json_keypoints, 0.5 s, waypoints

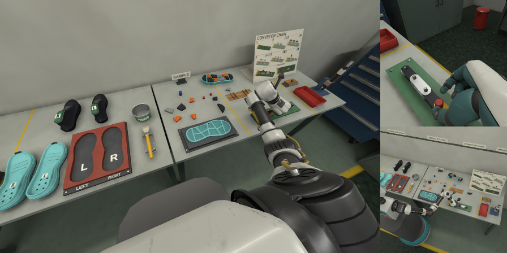R 382 -700 59, 29 -50 -82, -87 -49 -1, 14, tips 15 27 125, 15 67 125, 7 43 73, -10 40 66, -21 39 59. Base. Camera 83 -32 601, 53 -21 -82, -35 -94 1
{"arm": {"points": [347.3, -640.0, 157.6, 396.8, -691.3, 59.6, 367.4, -707.9, 59.3], "thumb": [15.1, 26.5, 124.6], "index": [15.3, 67.1, 125.5], "middle": [6.5, 43.5, 73.3], "ring": [-10.2, 40.3, 65.5], "little": [-21.4, 38.9, 59.2]}, "base": [0.0, 0.0, 0.000]}

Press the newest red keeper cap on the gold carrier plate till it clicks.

{"arm": {"points": [367.4, -629.4, 163.7, 416.9, -680.8, 65.8, 387.7, -697.3, 65.4], "thumb": [15.0, 26.7, 124.5], "index": [14.4, 67.1, 125.8], "middle": [6.5, 43.5, 74.3], "ring": [-10.3, 40.0, 66.0], "little": [-21.0, 38.9, 59.3]}, "base": [-0.1, 0.1, 0.000]}
